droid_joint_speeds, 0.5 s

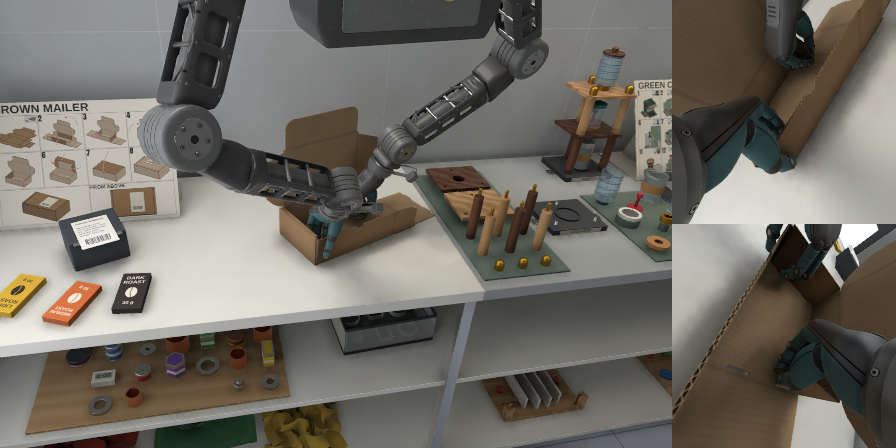R joints 23 38 -101 100 -1 -34 6, 190 -74 16, 26 -19 -95, -1 98 -20, 0, tips 12 34 125, 21 47 122, 5 46 122, -11 46 120. L joints -28 29 -68 101 125 63 -99, 61 76 35, -4 15 -99, -98 18 7, 35, tips 16 -24 124, 21 -74 125, 4 -75 125, -12 -74 122. Torso joints 608. Base. Camera -872 456 762, 77 -33 -55, -37 -93 5

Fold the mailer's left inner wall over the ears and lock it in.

[0.00, 0.00, 0.00, 0.00, 0.00, 0.00, 0.00, 1.00, 0.000, 0.000, 0.000, 0.000, 0.000, 0.000, 0.000, 0.000, 0.000, 0.000, 0.000, 0.000, 0.14, 0.30, -0.16, 0.12, 0.10, -0.40, -0.34, 0.52, 0.001, 0.018, 0.000, 0.000, -0.007, 0.000, 0.000, -0.006, 0.000, 0.000, -0.015, 0.001, 0.000, 0.000, 0.000, 0.000]
